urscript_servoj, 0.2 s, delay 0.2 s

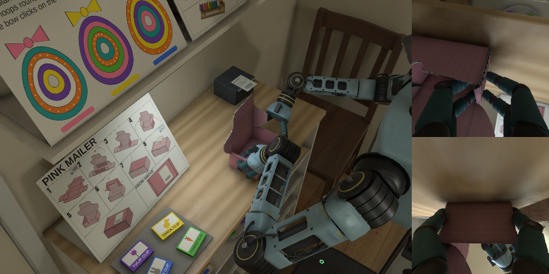R joints 25 37 -37 92 -85 68 18, 459 -74 35, -1 82 -57, -100 -2 -1, 103, tips 18 -63 131, 19 57 134, -19 56 133, -19 -65 130. L joints 36 38 -67 126 -164 83 171, 447 71 53, 59 -13 -80, -6 98 -20, 7, tips 19 15 129, 19 -8 128, -19 -11 129, -19 10 129. Torso joints 702. Base. Camera 46 809 1066, 41 -54 -73, -80 -60 -1
servoj([0.4342, 0.6511, -0.6402, 1.6023, -1.4859, 1.1851, 0.3189]) # right
rq_move(19) # right
set_thumb([0.018, -0.063, 0.131]) # right
set_index([0.019, 0.057, 0.134]) # right
set_middle([-0.019, 0.056, 0.133]) # right
set_ring([-0.019, -0.065, 0.130]) # right
servoj([0.6327, 0.6689, -1.1650, 2.1992, -2.8557, 1.4466, 2.9859]) # left
rq_move(239) # left
set_thumb([0.019, 0.015, 0.129]) # left
set_index([0.019, -0.008, 0.128]) # left
set_middle([-0.019, -0.011, 0.129]) # left
set_ring([-0.019, 0.010, 0.129]) # left
set_torso([0.702])
set_base([0.000, 0.000, 0.0000])

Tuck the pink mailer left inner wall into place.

servoj([0.4319, 0.6533, -0.6392, 1.6000, -1.4869, 1.1816, 0.3220]) # right
rq_move(54) # right
set_thumb([0.019, -0.044, 0.136]) # right
set_index([0.019, 0.021, 0.136]) # right
set_middle([-0.019, 0.023, 0.134]) # right
set_ring([-0.019, -0.034, 0.136]) # right
servoj([0.6267, 0.6638, -1.1664, 2.1867, -2.8588, 1.4399, 2.9911]) # left
rq_move(227) # left
set_thumb([0.019, 0.017, 0.129]) # left
set_index([0.019, -0.011, 0.128]) # left
set_middle([-0.019, -0.014, 0.129]) # left
set_ring([-0.019, 0.012, 0.129]) # left
set_base([0.000, 0.000, 0.0002])
